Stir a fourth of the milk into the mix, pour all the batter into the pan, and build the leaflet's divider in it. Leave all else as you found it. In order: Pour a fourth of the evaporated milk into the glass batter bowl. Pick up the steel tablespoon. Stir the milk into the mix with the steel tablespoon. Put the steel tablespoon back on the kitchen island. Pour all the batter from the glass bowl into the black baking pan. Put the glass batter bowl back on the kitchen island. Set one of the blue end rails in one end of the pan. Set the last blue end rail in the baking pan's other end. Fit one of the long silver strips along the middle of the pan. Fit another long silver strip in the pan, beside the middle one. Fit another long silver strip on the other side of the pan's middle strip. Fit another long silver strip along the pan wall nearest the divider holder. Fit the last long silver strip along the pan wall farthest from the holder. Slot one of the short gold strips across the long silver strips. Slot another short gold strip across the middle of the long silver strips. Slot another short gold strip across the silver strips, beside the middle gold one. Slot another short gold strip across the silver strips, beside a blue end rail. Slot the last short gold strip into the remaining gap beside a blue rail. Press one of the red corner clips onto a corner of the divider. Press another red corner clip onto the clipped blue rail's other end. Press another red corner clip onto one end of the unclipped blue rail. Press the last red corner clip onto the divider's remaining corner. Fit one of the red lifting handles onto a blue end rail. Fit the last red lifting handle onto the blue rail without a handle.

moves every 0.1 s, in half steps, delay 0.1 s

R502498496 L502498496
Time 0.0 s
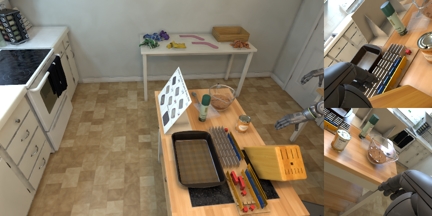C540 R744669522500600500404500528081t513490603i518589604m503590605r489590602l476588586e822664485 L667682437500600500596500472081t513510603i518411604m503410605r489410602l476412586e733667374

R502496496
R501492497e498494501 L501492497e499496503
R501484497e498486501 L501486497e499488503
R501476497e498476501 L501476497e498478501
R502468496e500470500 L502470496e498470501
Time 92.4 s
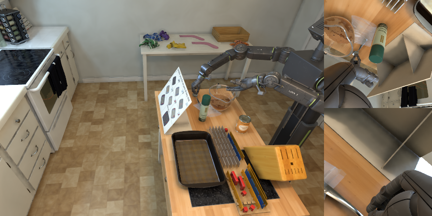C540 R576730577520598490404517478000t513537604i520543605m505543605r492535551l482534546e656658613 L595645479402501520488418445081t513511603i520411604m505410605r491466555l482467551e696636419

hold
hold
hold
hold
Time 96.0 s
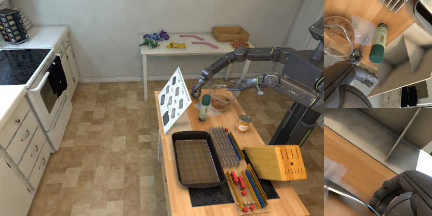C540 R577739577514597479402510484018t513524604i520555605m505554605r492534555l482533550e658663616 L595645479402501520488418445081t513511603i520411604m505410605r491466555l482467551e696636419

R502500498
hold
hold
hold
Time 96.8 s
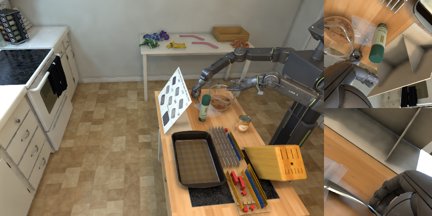C540 R577739577514597479402510484018t513524604i520555605m505554605r492534555l482533550e658664615 L595645479402501520488418445081t513511603i520411604m505410605r491466555l482467551e696636419

Rt500504500i500495500m500495500
Rt500504500i500495500
Rt500504500i500495500m500495500
Rt500504500i500495500m500495500
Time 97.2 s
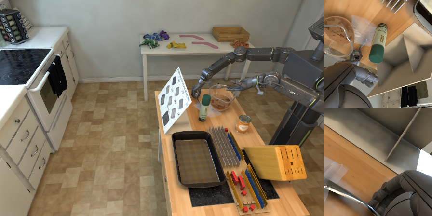C540 R577739577514597479402510484010t513528604i520551605m505550605r492534555l482533550e658664615 L595645479402501520488418445081t513511603i520411604m505410605r491466555l482467551e696636419

Ri500494500m500495500
Rt500501500i500498500m500499500
Rt500505498i499497498m500499498l501500499
Rt501511496i499496497m500497497r500500498l501500498
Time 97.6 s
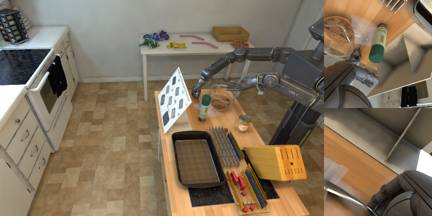C540 R577739577514597479402510484006t513528605i520547606m505547606r492534555l482533550e658664615 L595645479402501520488418445081t513511603i520411604m505410605r491466555l482467551e696636419

Rt501513495i499495497m500495497
Rr500500497l501500498
Ri498494498m499495498l500500498
Rt501510497r500500498
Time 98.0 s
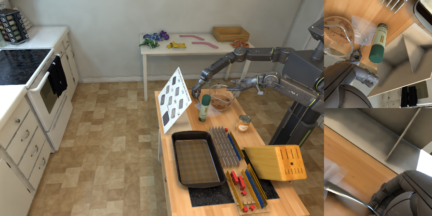C540 R577739577514597479402510484004t513531604i520548605m506547605r492534553l483533548e658664615 L595645479402501520488418445081t513511603i520411604m505410605r491466555l482467551e696636419

Rt501509497r500500498l500500498
Rr499500498
Rr499500498l500501498
Rr500500498
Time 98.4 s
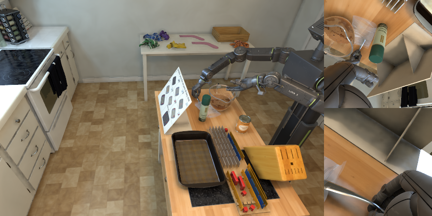C540 R577739577514597479402510484000t513537602i519545604m505544603r492533551l482533546e658664615 L595645479402501520488418445081t513511603i520411604m505410605r491466555l482467551e696636419

Rt499492502i501503501m501500502r500500505l500500505
Rm501499502
Ri501503501m500498502
Rt500501501i500499500m500501500l500500501
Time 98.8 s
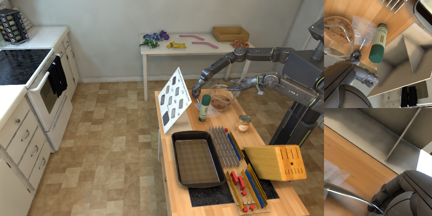C540 R577739577514597479402510484001t513532603i520547605m505544605r492533554l482533549e658664615 L595645479402501520488418445081t513511603i520411604m505410605r491466555l482467551e696636419

R504494500t501507498i499497499m499499498r500501499l500500499
R504488500t502512496i499495498m500497497r500500497l501500498
R504482500
R504478500502500500500t500507498i499495498r500500498l501500498
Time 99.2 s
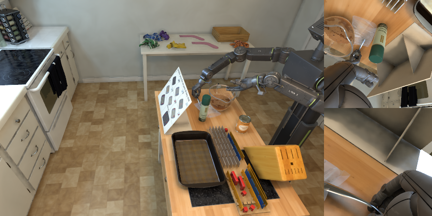C540 R577738577514597479402510484000t513534603i519546605m505543604r492534554l482533549e658663616 L595645479402501520488418445081t513511603i520411604m505410605r491466555l482467551e696636419

R504478502t500504499r500500498l500500498
R504478500r500500498l500500498
R504482500t500506498i500497499r500500498l500500498
R504488500r500500498l500500498
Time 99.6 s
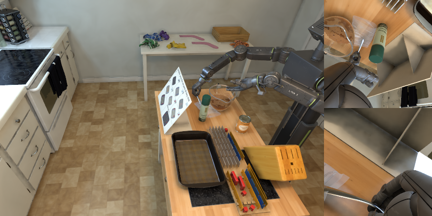C540 R577735577514597480402510484000t513536603i519545604m505542604r492533551l482533547e658661617 L595645479402501520488418445081t513511603i520411604m505410605r491466555l482467551e696636419

Rr500500498
Rr500501498l500501498
Ri499496499
hold
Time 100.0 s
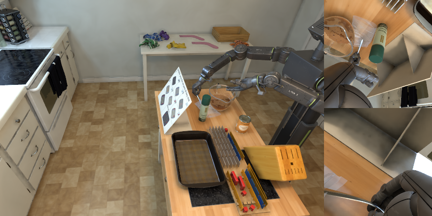C540 R577734577514597480402510484000t513537602i520545604m505542604r492533549l482533545e658660617 L595645479402501520488418445081t513511603i520411604m505410605r491466555l482467551e696636419

Rr500501499l500501499
Rm499497499
Rt500506498
Rr499501499
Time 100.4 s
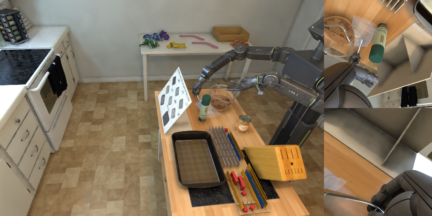C540 R577734577514597480402510484000t513536602i520545605m505542604r492535548l482535543e658660617 L595645479402501520488418445081t513511603i520411604m505410605r491466555l482467551e696636419

hold
hold
hold
Rr500501500
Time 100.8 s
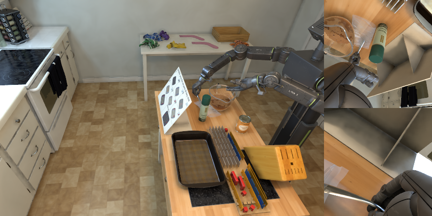C540 R577734577514597480402510484000t513537603i519544605m505542604r491536547l482535543e658660617 L595645479402501520488418445081t513511603i520411604m505410605r491466555l482467551e696636419

hold
hold
hold
hold
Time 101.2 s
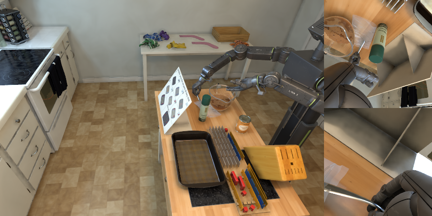C540 R577734577514597480402510484000t513537603i519544605m505542604r491536547l482535543e658660617 L595645479402501520488418445081t513511603i520411604m505410605r491466555l482467551e696636419

hold
hold
hold
hold
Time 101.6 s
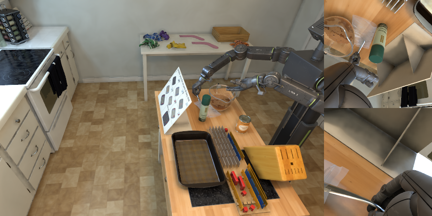C540 R577734577514597480402510484000t513537603i519544605m505542604r491536547l482535543e658660617 L595645479402501520488418445081t513511603i520411604m505410605r491466555l482467551e696636419

hold
hold
hold
hold
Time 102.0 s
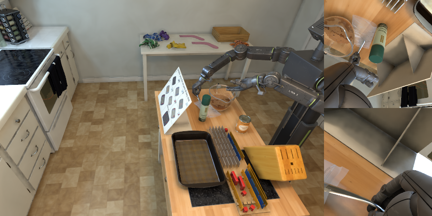C540 R577734577514597480402510484000t513537603i519544605m505542604r491536547l482535543e658660617 L595645479402501520488418445081t513511603i520411604m505410605r491466555l482467551e696636419

hold
hold
Rt501506498
hold
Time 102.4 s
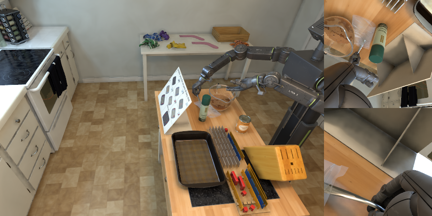C540 R577734577514597480402510484000t513537603i519544605m505542604r491536547l482535543e658660617 L595645479402501520488418445081t513511603i520411604m505410605r491466555l482467551e696636419

hold
Ri499496499
hold
hold
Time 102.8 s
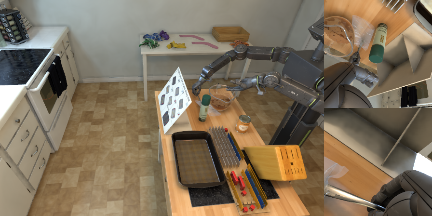C540 R577734577514597480402510484000t513537603i519544605m505542604r491536547l482535543e658660617 L595645479402501520488418445081t513511603i520411604m505410605r491466555l482467551e696636419

Rt501507497m500497498
hold
hold
Rm500497499
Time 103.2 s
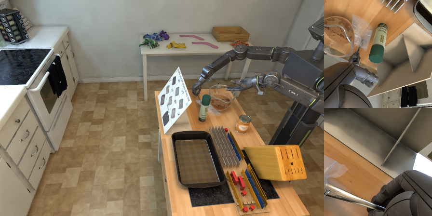C540 R577734577514597480402510484000t513537603i519544605m505541604r491536547l482535543e658660617 L595645479402501520488418445081t513511603i520411604m505410605r491466555l482467551e696636419

Ri499495498
hold
hold
hold
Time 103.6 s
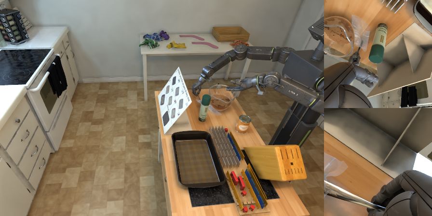C540 R577734577514597480402510484000t513537603i519544605m505541604r491536547l482535543e658660617 L595645479402501520488418445081t513511603i520411604m505410605r491466555l482467551e696636419

hold
hold
hold
hold
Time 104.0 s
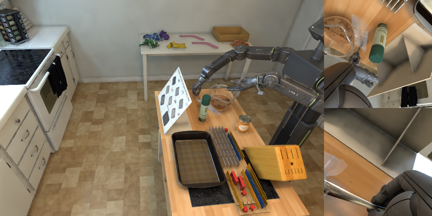C540 R577734577514597480402510484000t513537603i519544605m505541604r491536547l482535543e658660617 L595645479402501520488418445081t513511603i520411604m505410605r491466555l482467551e696636419

hold
hold
hold
hold
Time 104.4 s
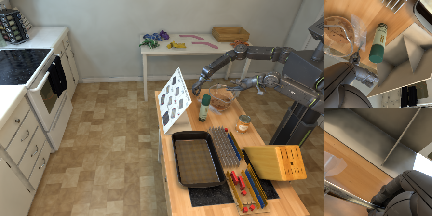C540 R577734577514597480402510484000t513537603i519544605m505541604r491536547l482535543e658660617 L595645479402501520488418445081t513511603i520411604m505410605r491466555l482467551e696636419

hold
hold
hold
hold
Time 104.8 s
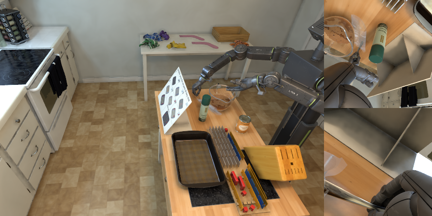C540 R577734577514597480402510484000t513537603i519544605m505541604r491536547l482535543e658660617 L595645479402501520488418445081t513511603i520411604m505410605r491466555l482467551e696636419

hold
hold
hold
hold
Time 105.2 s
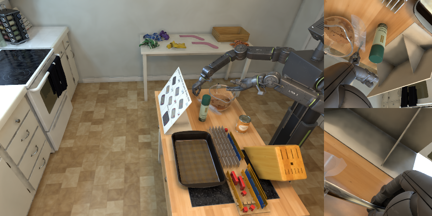C540 R577734577514597480402510484000t513537603i519544605m505541604r491536547l482535543e658660617 L595645479402501520488418445081t513511603i520411604m505410605r491466555l482467551e696636419

R499498512
R496498524
R496498532500500502500
R496498534i499496498
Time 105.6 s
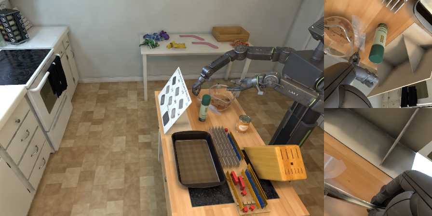C540 R576734578514597480402510484000t513537603i519544605m505541604r491536547l482535543e658661618 L595645479402501520488418445081t513511603i520411604m505410605r491466555l482467551e696636419

R496498536
R494498536
R496498524498500500500
hold
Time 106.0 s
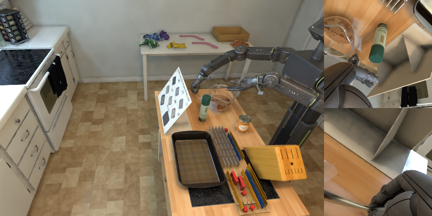C540 R575734584513597480402510484000t513537603i519544604m505542604r491536547l482535543e659662619 L595645479402501520488418445081t513511603i520411604m505410605r491466555l482467551e696636419

R502496504
hold
hold
hold
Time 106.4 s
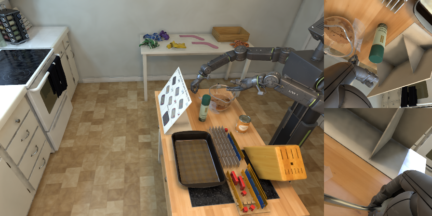C540 R575734586513597479402510484000t513537603i519544604m505542604r491536547l482535543e659663619 L595645479402501520488418445081t513511603i520411604m505410605r491466555l482467551e696636419

hold
hold
hold
hold
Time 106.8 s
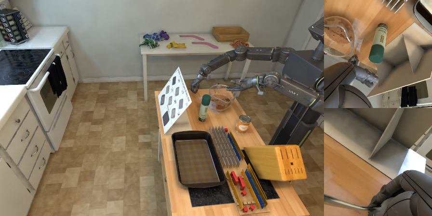C540 R575734586513597479402510484000t513537603i519544604m505542604r491536547l482535543e659663619 L595645479402501520488418445081t513511603i520411604m505410605r491466555l482467551e696636419

hold
hold
hold
hold
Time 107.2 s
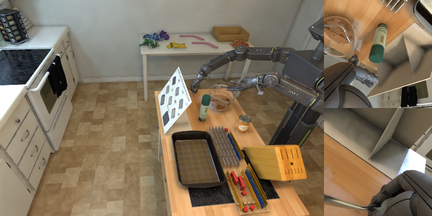C540 R575734586513597479402510484000t513537603i519544604m505542604r491536547l482535543e659663619 L595645479402501520488418445081t513511603i520411604m505410605r491466555l482467551e696636419

hold
hold
hold
hold
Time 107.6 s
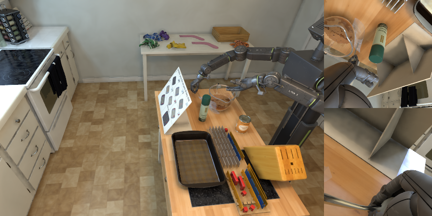C540 R575734586513597479402510484000t513537603i519544604m505542604r491536547l482535543e659663619 L595645479402501520488418445081t513511603i520411604m505410605r491466555l482467551e696636419

hold
hold
hold
hold
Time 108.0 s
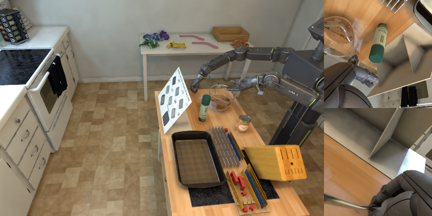C540 R575734586513597479402510484000t513537603i519544604m505542604r491536547l482535543e659663619 L595645479402501520488418445081t513511603i520411604m505410605r491466555l482467551e696636419

hold
hold
hold
hold
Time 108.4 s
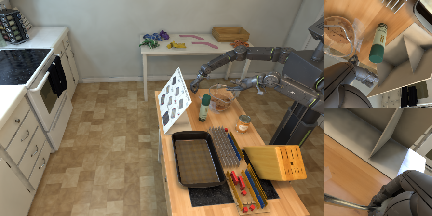C540 R575734586513597479402510484000t513537603i519544604m505542604r491536547l482535543e659663619 L595645479402501520488418445081t513511603i520411604m505410605r491466555l482467551e696636419

hold
hold
hold
hold
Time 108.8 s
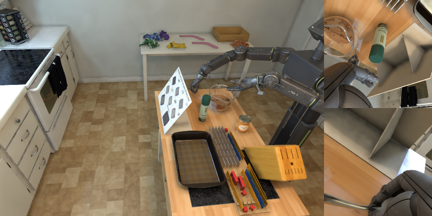C540 R575734586513597479402510484000t513537603i519544604m505542604r491536547l482535543e659663619 L595645479402501520488418445081t513511603i520411604m505410605r491466555l482467551e696636419

hold
hold
hold
hold
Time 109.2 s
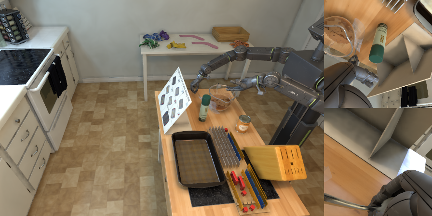C540 R575734586513597479402510484000t513537603i519544604m505542604r491536547l482535543e659663619 L595645479402501520488418445081t513511603i520411604m505410605r491466555l482467551e696636419

hold
hold
hold
hold
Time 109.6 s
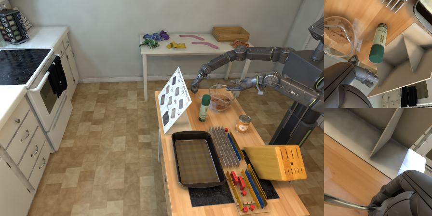C540 R575734586513597479402510484000t513537603i519544604m505542604r491536547l482535543e659663619 L595645479402501520488418445081t513511603i520411604m505410605r491466555l482467551e696636419

hold
hold
hold
hold
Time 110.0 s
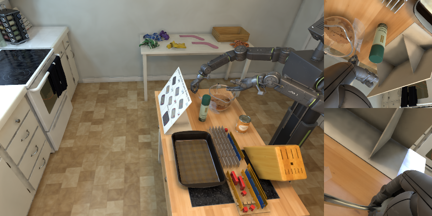C540 R575734586513597479402510484000t513537603i519544604m505542604r491536547l482535543e659663619 L595645479402501520488418445081t513511603i520411604m505410605r491466555l482467551e696636419

hold
hold
hold
hold
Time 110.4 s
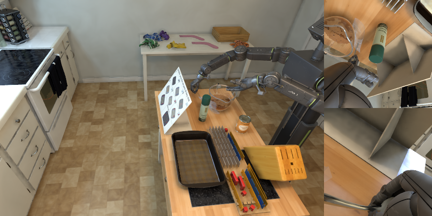C540 R575734586513597479402510484000t513537603i519544604m505542604r491536547l482535543e659663619 L595645479402501520488418445081t513511603i520411604m505410605r491466555l482467551e696636419

hold
hold
hold
hold
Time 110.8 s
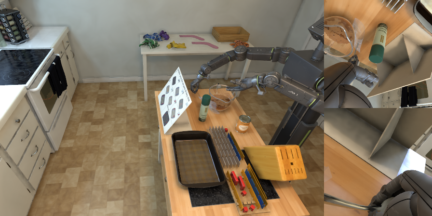C540 R575734586513597479402510484000t513537603i519544604m505542604r491536547l482535543e659663619 L595645479402501520488418445081t513511603i520411604m505410605r491466555l482467551e696636419

hold
hold
hold
hold
